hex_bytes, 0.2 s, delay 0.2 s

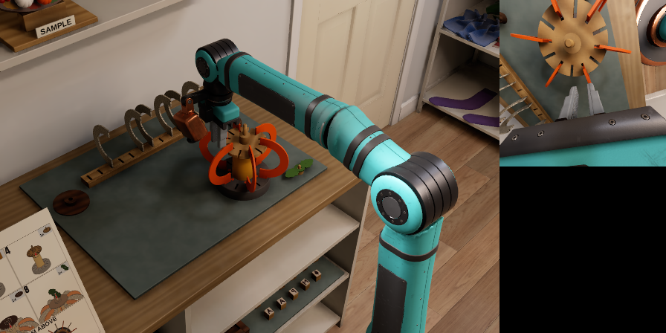R -45 990 1243, 0 100 0, 58 0 -82, 18. Base. Camera 1176, 2 65 76, 100 -3 0

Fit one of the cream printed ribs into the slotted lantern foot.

7A861781481D7D2B0DD57800800800
